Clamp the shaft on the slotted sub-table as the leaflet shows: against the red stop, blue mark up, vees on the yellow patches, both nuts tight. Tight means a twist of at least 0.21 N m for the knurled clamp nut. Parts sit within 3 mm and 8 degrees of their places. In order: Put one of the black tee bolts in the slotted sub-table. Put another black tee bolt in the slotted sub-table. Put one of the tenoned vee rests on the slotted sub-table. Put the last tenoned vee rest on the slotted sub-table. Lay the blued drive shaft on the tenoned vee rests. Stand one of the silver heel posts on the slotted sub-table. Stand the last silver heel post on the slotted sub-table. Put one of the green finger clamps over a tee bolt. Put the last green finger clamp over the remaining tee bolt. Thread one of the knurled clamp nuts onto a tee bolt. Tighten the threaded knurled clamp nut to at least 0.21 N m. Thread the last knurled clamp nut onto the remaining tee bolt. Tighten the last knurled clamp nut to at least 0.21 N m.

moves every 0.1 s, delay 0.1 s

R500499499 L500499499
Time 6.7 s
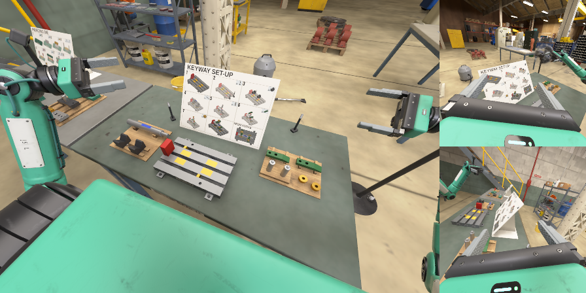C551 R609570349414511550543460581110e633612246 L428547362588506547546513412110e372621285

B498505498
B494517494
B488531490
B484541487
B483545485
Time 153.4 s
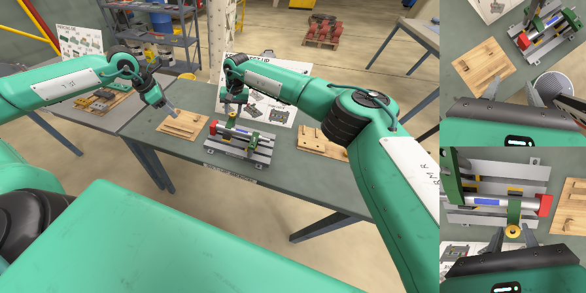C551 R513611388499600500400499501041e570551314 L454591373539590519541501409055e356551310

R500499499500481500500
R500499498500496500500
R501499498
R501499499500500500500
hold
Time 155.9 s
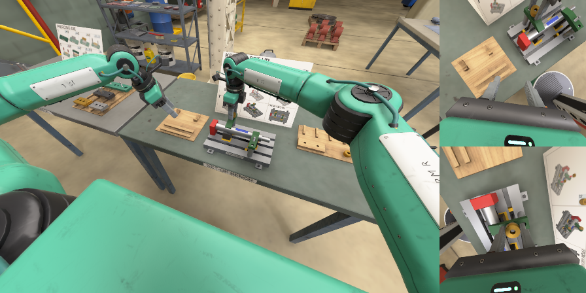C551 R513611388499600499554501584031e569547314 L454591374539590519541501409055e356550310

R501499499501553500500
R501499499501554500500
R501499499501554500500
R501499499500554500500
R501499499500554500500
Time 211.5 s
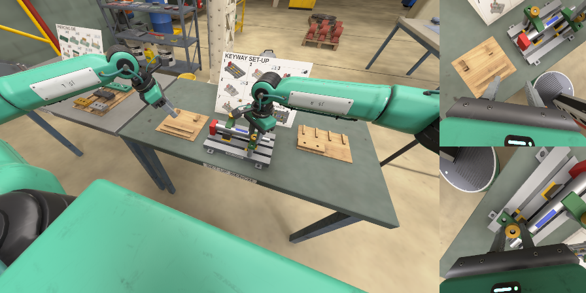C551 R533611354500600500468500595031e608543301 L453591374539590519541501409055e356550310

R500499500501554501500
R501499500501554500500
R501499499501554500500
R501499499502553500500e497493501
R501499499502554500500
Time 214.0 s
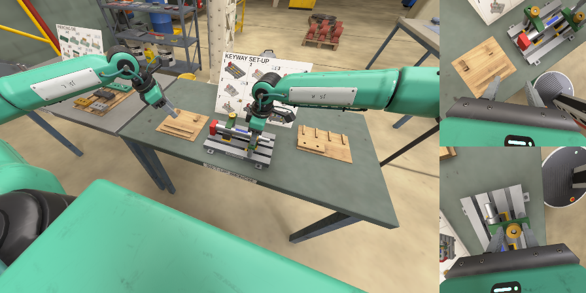C551 R533612354499600500460499408042e604530300 L453592374539590519541501409055e356550310

R501499498501496500500
R500499498500477500500
R500499498500457500500
R501500499500448500500
R501500499500447500500
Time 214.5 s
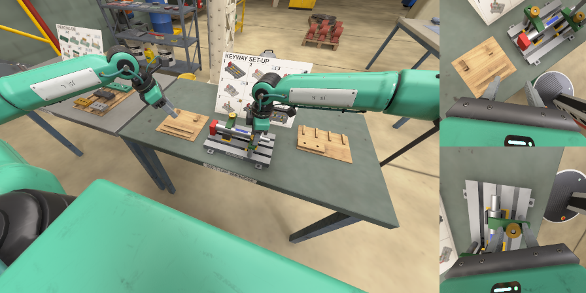C551 R533612354499600500504500400042e605532300 L453591374539590519541501409055e356550310

R500499499500447500500e500506501
R500499498500446500500
R500499498501446500500
R501499499501447500500
R501499499500447500500
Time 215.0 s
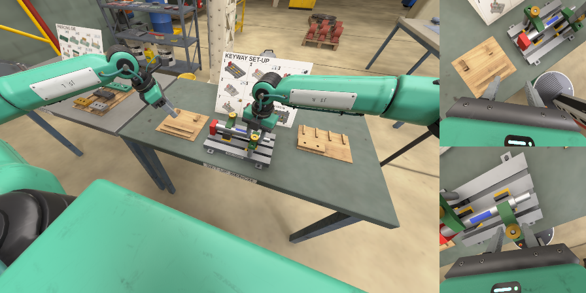C551 R533612354499600501592501461042e607537300 L453591374539590519541501409055e356550310

R500499499500446499500
R500499499500446500500
R500500498500447500500e500505501
R501500498500447500500
R501499498500447500500
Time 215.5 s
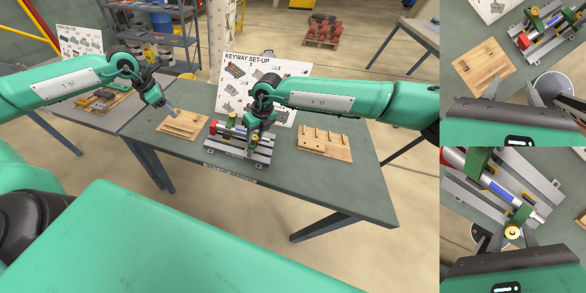C551 R532612354499600500586500551042e607540301 L453591374539590519541501409055e356550310

R500499499500447500500
R500499499500446500500
R501499499500447500500
R501499499500447500500e499503501
R500499498500447500500
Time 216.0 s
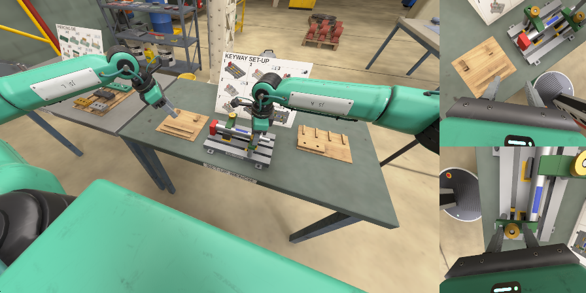C551 R533612354499600500491500600042e608543301 L453591374539590519541501409055e356550310

R500499498500446500500
R501499499500446500500
R501499499500447500500
R501499499500447500500
R500499498500446500500
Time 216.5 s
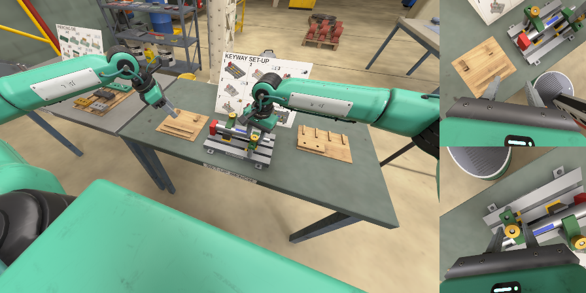C551 R533612354499600500415499553042e608545301 L453591374539590519541501409055e356550310

R500499498500447500500e498500501
R501499499500447500500
R501499499501447499500
R501500499500450500500
R500499499500469500500
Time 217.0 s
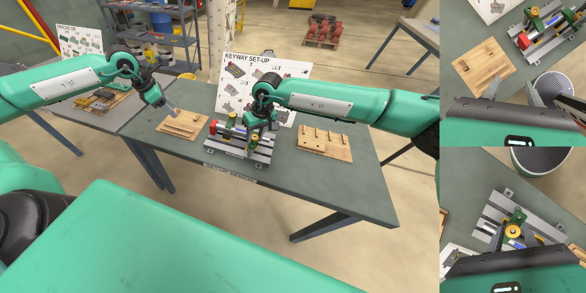C551 R533611354499600501410500456042e609546301 L453591374539590519541501409055e356550310

hold
R500499498
R501499498500500500500
hold
hold
R500499499500500500460
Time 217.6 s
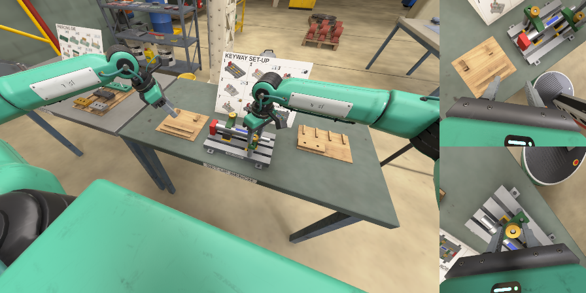C551 R533611354499600500420500440042e609547301 L453591374539590519541501409055e356550310

R500499499500500500460
R500499499500500500469
hold
R501499498500504500500
R501499498501523500500
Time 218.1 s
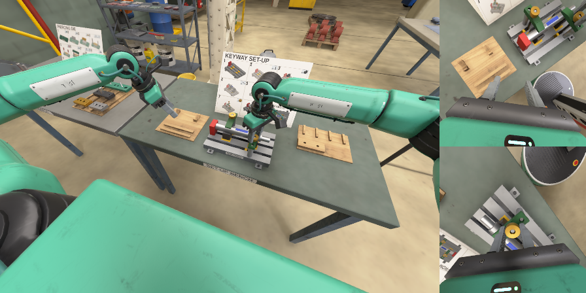C551 R532611354499600500420500441030e608546301 L453591374539590519541501409055e356550310

R501499499501543500500
R501499499500552501500
R500499499500554501500e498496501
R500499499500553500500
R500499499501553500500
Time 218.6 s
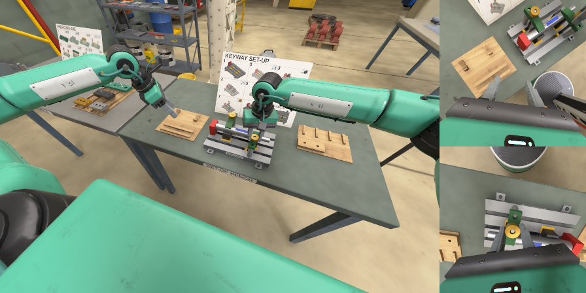C551 R532612354500600500402500521030e608545301 L453591374539590519541501409055e356550310

R500499499501554501500
R500499499501553501500
R500499499501553501500
R500499499501554501500e499495500
R500499500501554501500
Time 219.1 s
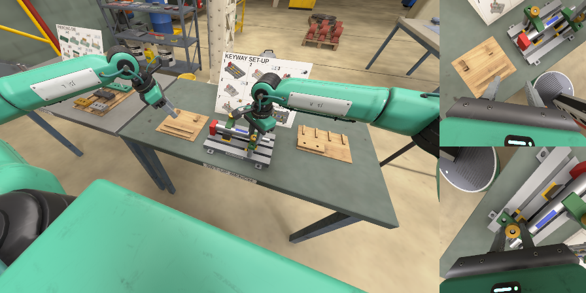C551 R532612354500600499468501595031e608543301 L453592374539590519541501409055e356550310

R500499500501553500500
R500499500502553500500
R501499500502554500500
R501499499501554500500
R501499499501553500500
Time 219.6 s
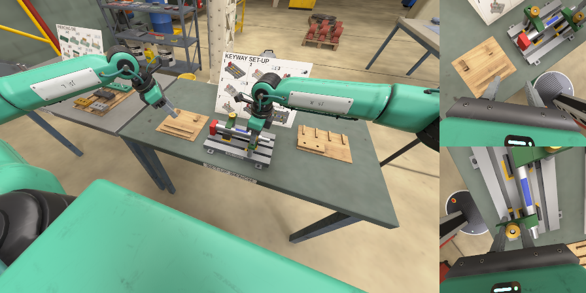C551 R532612354499600499564501577031e608541301 L453591374539590519541501409055e356550310

R501499499501554500500e498493500
R501499499501554500500
R501499499501554499500
R501499500501553499500
R501498500501553500500
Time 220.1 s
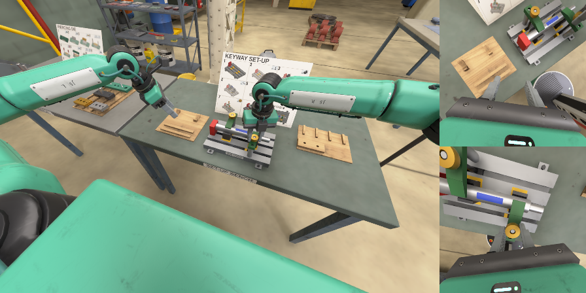C551 R532612354499600500600501494030e607539301 L453591374539590519541501409055e356550310

R501498499501554500500
R501498499501554500500e495491501
R501498499501554500500
R501498499501553500500
R501498499501553500500
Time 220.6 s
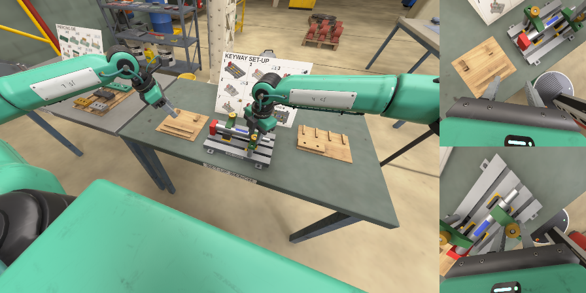C551 R533612354499600500538500407030e606534300 L453591374539590519541501409055e356550310

R501498500501554500500
R501498500501550500500
R501498500501531500500
R501498500501511500500
hold
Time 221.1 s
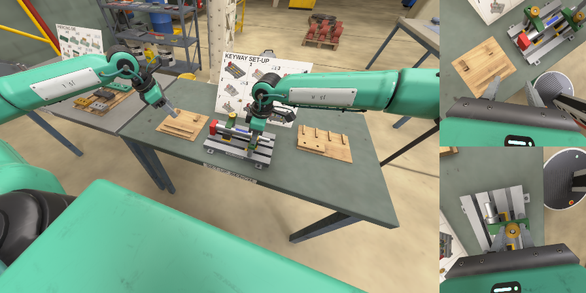C551 R533612354499600499461499408030e605531300 L453591374539590519541501409055e356550310

hold
R501498500501500500511
hold
hold
R500499498501499500500
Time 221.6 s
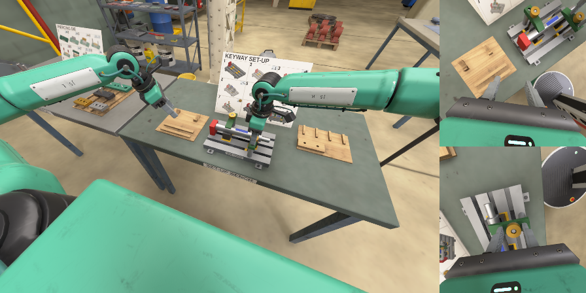C551 R533612354499600500460499408041e605531300 L453591374539590519541501409055e356550310

R500499498501487500500
R501499498500466500500e500504501
R501500498500451500500
R500500499500447500500
R500499499500446500500
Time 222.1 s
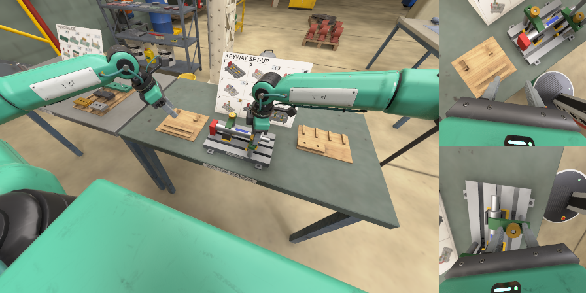C551 R533612354499600500514500401041e606533300 L453591374539590519541501409055e356550310

R501499499500446500500
R501499498500446500500
R500499498500447500500
R500500499500447500500e500505501
R500499499500446500500
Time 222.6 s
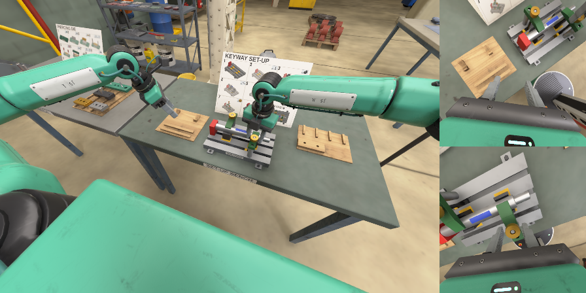C551 R533612354499600500588501452041e607537301 L453591374539590519541501409055e356550310

R500499499501446500500
R500499498501447500500
R501499498500446500500
R501499499500447500500
R500499499500447500500
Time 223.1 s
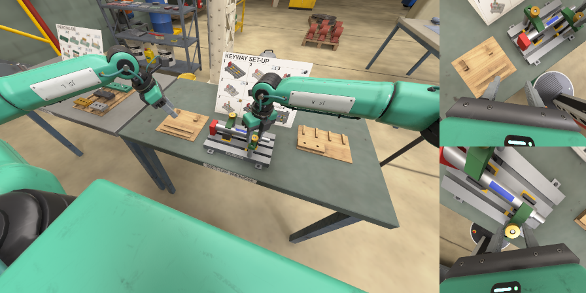C551 R533612354499600500586501551041e608541301 L453591374539590519541501409055e356550310

R500500498500447500500
R501500499500446500500e499503501
R501499499500446500500
R500498499500447500500
R501499498500447500500
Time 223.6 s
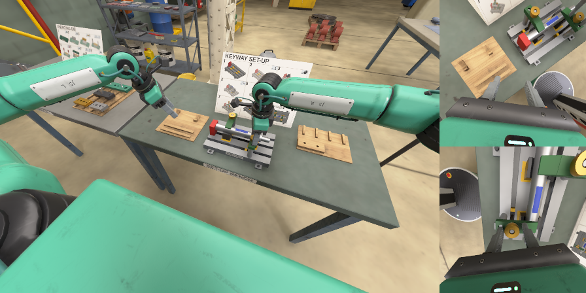C551 R532612354499600500491500600041e608544301 L453591374539590519541501409055e356550310

R501499499500446500500
R500499499500446500500
R500499498500446500500
R501500498500446500500e500501500
R501500499501447500500
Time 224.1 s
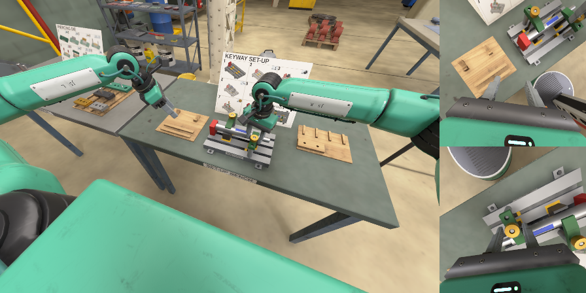C551 R532612354499600500410499543041e609546301 L453591374539590519541501409055e356550310

R500499499501447499500
R500499498500447499500
R501499499500447500500
R501499499500459500500
R501499498500480500500
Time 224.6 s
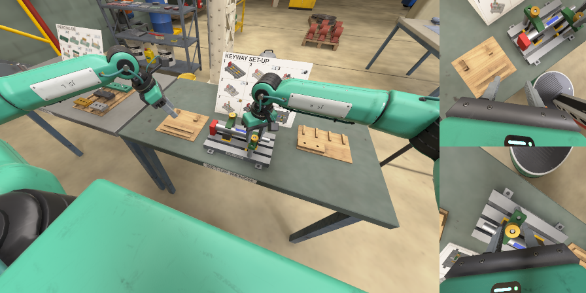C551 R533612354499600501415499448041e609547301 L453591374539590519541501409055e356550310

hold
R500499499
hold
R500499499500500500460
R501499499500500500460
